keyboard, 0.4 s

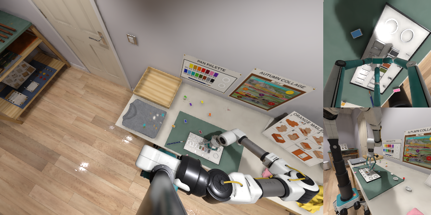R 367 1172 132, -13 99 -1, -46 -7 -88, 26, tips 0 -21 199, 18 13 200, -13 7 198. Base. Camera 2038, -1 93 36, 100 1 0

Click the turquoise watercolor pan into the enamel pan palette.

> a72 f16 w2 e18 x15
